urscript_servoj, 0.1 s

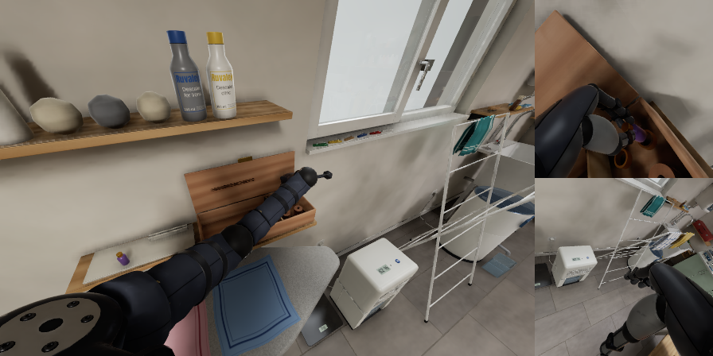R joints 43 89 19 99 93 -114 10, 334 -511 1442, 0 0 -100, 100 0 0, 96, tips 15 -12 123, 21 106 124, 4 106 125, -13 107 122, -28 104 102. L joints 56 4 -29 55 -16 -81 60, 754 219 1068, 14 13 -98, -74 -65 -19, 8, tips 15 -34 125, 24 -56 126, 7 -58 125, -10 -43 56, -22 -42 51. Torso joints 850. Base. Head 26 34. Camera 130 38 1580, 74 36 -56, 44 -90 0
servoj([0.7489, 1.5563, 0.3251, 1.7333, 1.6290, -1.9958, 0.1736]) # right
rq_move(0) # right
set_thumb([0.015, -0.012, 0.123]) # right
set_index([0.021, 0.106, 0.124]) # right
set_middle([0.004, 0.106, 0.125]) # right
set_ring([-0.013, 0.107, 0.122]) # right
set_little([-0.028, 0.104, 0.102]) # right
servoj([0.9708, 0.0725, -0.5003, 0.9567, -0.2722, -1.4104, 1.0555]) # left
rq_move(235) # left
set_thumb([0.015, -0.034, 0.125]) # left
set_index([0.024, -0.056, 0.126]) # left
set_middle([0.007, -0.058, 0.125]) # left
set_ring([-0.010, -0.043, 0.056]) # left
set_little([-0.022, -0.042, 0.051]) # left
set_torso([0.850])
set_base([0.000, 0.000, 0.0000])
set_head([0.4506, 0.5991])

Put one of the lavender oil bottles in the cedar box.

servoj([0.9668, 0.0694, -0.5018, 0.9453, -0.2762, -1.3982, 1.0633]) # left
rq_move(255) # left
set_thumb([0.016, -0.045, 0.121]) # left
set_index([0.022, -0.049, 0.124]) # left
set_middle([0.006, -0.053, 0.123]) # left
set_ring([-0.011, -0.042, 0.056]) # left
set_head([0.4493, 0.6001])
